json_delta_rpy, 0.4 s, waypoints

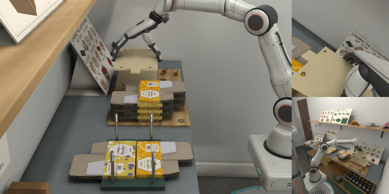R 661 -320 152, 1 3 -100, 100 -1 1, 136, tips 21 -34 165, 30 168 165, 6 168 167, -18 168 162, -40 157 139. Base. Camera 622 1372 759, 0 -91 -42, -100 0 1

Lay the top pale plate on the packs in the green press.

{"arm": {"position": {"x": -0.8, "y": 103.0, "z": 0.3}, "rotation": {"roll": 0.2, "pitch": 0.2, "yaw": 0.1}, "thumb": {"thumb_x": -1.4, "thumb_y": 12.5, "thumb_z": 4.9}, "index": {"index_x": -1.0, "index_y": -14.0, "index_z": 6.0}, "middle": {"middle_x": 0.0, "middle_y": -7.0, "middle_z": 2.0}, "ring": {"ring_x": 0.8, "ring_y": -3.9, "ring_z": 1.5}}, "base": {"forward": 0.2, "left": 0.1, "turn_left": 0.0}}
